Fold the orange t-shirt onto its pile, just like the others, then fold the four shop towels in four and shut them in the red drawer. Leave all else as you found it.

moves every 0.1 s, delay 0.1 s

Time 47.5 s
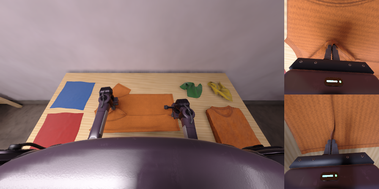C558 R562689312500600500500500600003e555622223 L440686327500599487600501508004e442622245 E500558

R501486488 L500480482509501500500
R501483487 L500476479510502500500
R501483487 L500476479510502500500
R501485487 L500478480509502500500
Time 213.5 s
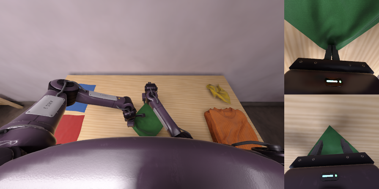C558 R514681339500600503600500507060e546620254 L481694300500600500499500400003e421579298 E500558

Re504500501
hold
R501505499e503500502
R498517499499500500500e498498506
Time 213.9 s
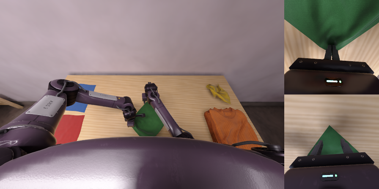C558 R514681339500600504600499508060e547620253 L480694300500600501499501400003e421579299 E500558

R498526500498500500500e494497509
R496527500498500501500
R497523499498501501500
R499514499
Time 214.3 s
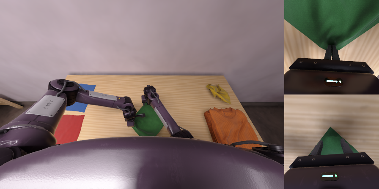C558 R513692339500600500600500507060e546619256 L480694300500600500499500400003e421579298 E500558

R500509499
R501507499
R501505499
R501502499
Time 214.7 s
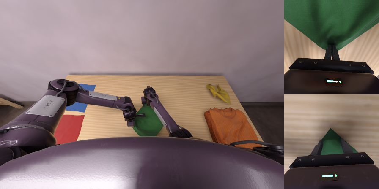C558 R513697340500600500600500507060e544618257 L480694300500600501499501400003e421579299 E500558

hold
hold
R501501499500500500490
R501501499500500500490
R501500499500500500490
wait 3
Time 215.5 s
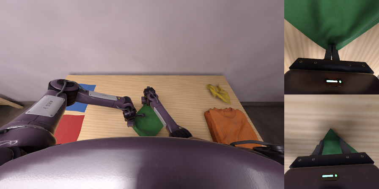C558 R513697340500600500600500507050e544618258 L480694300500600500499500400003e421579299 E500558

R501501498500500500491
hold
R501501497500500500492
hold
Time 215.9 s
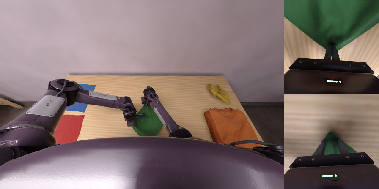C558 R513697340500600500600500507041e544618258 L481694300500600501499501400003e421579299 E500558

R501501497500500500490
R501501497500500500490
R501501497500500500492
hold
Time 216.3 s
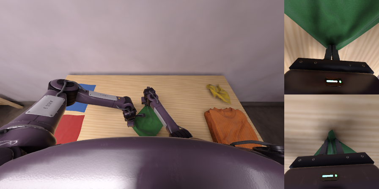C558 R513697339500600500600500507023e544618257 L481694300500600501499501400003e421579299 E500558

R502501497500500500493
R502501496
R501501496500500499495
hold
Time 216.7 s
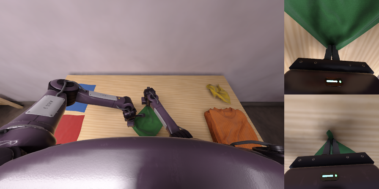C558 R513697339499600500600501507007e545619256 L481694300500600501499501400003e421579299 E500558

R501501497500500500500
hold
R502501497
hold
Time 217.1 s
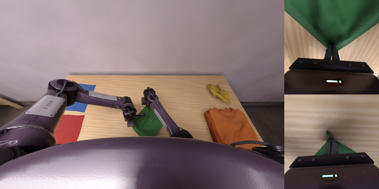C558 R513697338500600500600500507003e545619256 L481694300500600501499501400003e421579299 E500558

hold
hold
R501501498
Le498505497
L501499499e491514489
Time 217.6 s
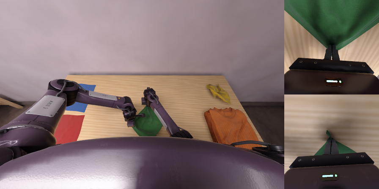C558 R513697338500600500600500507003e545619256 L481694300500600501499501400003e421579299 E500558

Le488521483
Le488523480
Le490524479
Le492523478
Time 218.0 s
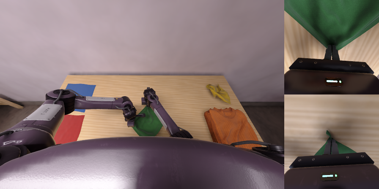C558 R513697338500600500600500507003e545619256 L481694300500600500499500400003e416587292 E500558

Le494522478
Le496522477
Le498522476
Le500520476
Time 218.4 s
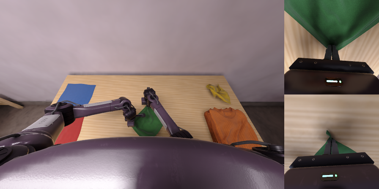C558 R513697338500600500600500507003e545619256 L481694300500600500499500400003e413597282 E500558

Le502519476
Le504519476
Le505519476
Le507518475
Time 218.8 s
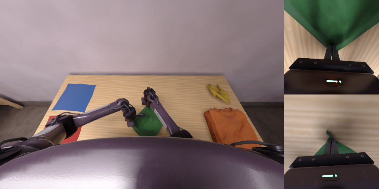C558 R513697338500600500600500507003e545619256 L481694300500600500499500400003e413606271 E500558

Le509517475
L500500499e508513480
Le505506490
hold
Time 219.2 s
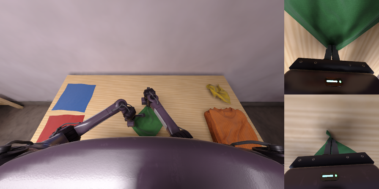C558 R513697338500600500600500507003e545619256 L481694300501600500499500400003e416613261 E500558

hold
R501498498 L500498500
R504485500505503500500 L499487504503503500500
R506471502510506500500 L497476509506506501500
R506465501511508501500 L496471512508508501500
